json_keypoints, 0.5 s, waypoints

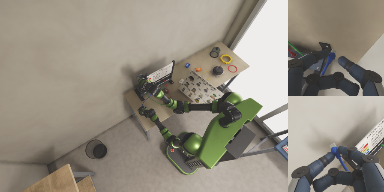R 749 83 1408, 73 -42 -54, -66 -64 -39, 0, tips 0 -11 146, 12 12 147, -12 -22 98. L 697 166 935, 63 -36 -69, 34 93 -18, 0, tips 0 12 145, 12 -21 146, -12 22 97. Base. Camera 141 541 2552, 36 -27 -89, -68 -73 -5
{"right": {"points": [660.8, 133.8, 1471.9, 755.2, 89.7, 1411.5, 742.1, 76.8, 1403.7], "thumb": [0.0, -11.2, 146.2], "index": [11.5, 11.6, 147.3], "middle": [-11.5, -21.7, 97.6]}, "left": {"points": [621.0, 209.3, 1017.1, 700.1, 175.4, 932.9, 693.4, 156.9, 936.4], "thumb": [0.0, 12.4, 145.4], "index": [11.5, -21.3, 146.1], "middle": [-11.5, 21.6, 97.3]}, "base": [0.0, 0.0, 0.000]}

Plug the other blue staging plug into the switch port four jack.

{"right": {"points": [660.8, 133.8, 1471.7, 755.3, 89.7, 1411.5, 742.1, 76.8, 1403.7], "thumb": [0.0, -0.8, 141.9], "index": [11.5, -4.7, 140.2], "middle": [-11.5, -22.0, 96.8]}, "left": {"points": [630.2, 198.9, 1015.6, 709.7, 166.3, 931.3, 703.1, 147.7, 934.6], "thumb": [0.0, 12.0, 145.3], "index": [11.5, -21.7, 146.2], "middle": [-11.5, 21.6, 97.0]}}
